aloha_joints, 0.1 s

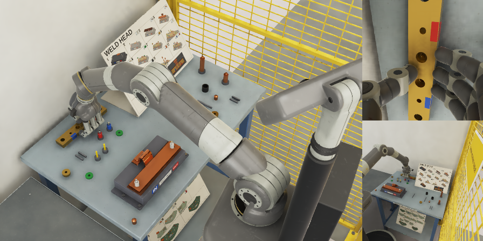R joints 10 63 -8 66 1 42 159, 809 -182 33, 27 -6 -96, -94 19 -28, 20, tips 0 -19 176, 30 25 178, 0 25 178, -30 25 178. Torso joints 831. Camera -68 748 1446, 29 -59 -75, -90 -44 0
[0.167, 1.093, -0.137, 1.151, 0.023, 0.727, 2.784, 0.13, 0.000, -0.019, 0.176, 0.030, 0.025, 0.178, 0.000, 0.025, 0.178, -0.030, 0.025, 0.178, 0.831]

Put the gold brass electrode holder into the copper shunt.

[0.164, 1.079, -0.142, 1.154, 0.019, 0.747, 2.779, 0.04, 0.000, 0.008, 0.163, 0.030, 0.010, 0.173, 0.000, 0.010, 0.173, -0.030, 0.010, 0.173, 0.831]
